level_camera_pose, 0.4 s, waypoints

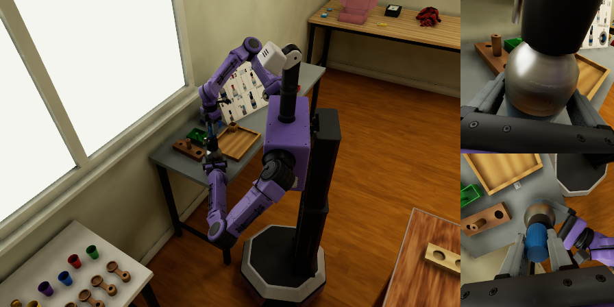R -132 979 1230, 0 100 0, 68 0 -74, 33. L -140 1152 1214, -14 26 96, 99 0 15, 88. Base. Camera 1253, -3 68 73, 100 5 0
R467745557500600500568500426033 L465788553486526596599500515088 B500500500

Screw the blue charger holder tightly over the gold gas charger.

R467745557500600500480500402025 L465788554486526596599500515080
